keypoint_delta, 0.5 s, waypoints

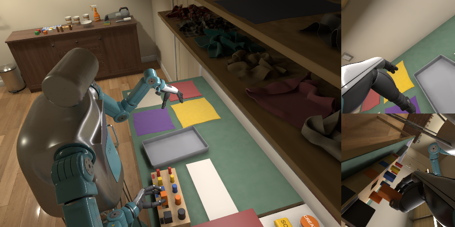R -93 922 623, 95 24 21, -21 -1 98, 22, tips 16 29 124, 21 66 125, 4 67 125. L -37 790 1132, 0 100 -1, -89 0 -45, 96, tips 15 12 123, 21 -106 124, 4 -106 125. Base. Camera 1033, -4 60 80, 100 6 0

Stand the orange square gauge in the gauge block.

R499515501497499509504500480t501513496i499493498m500496499 L500500500
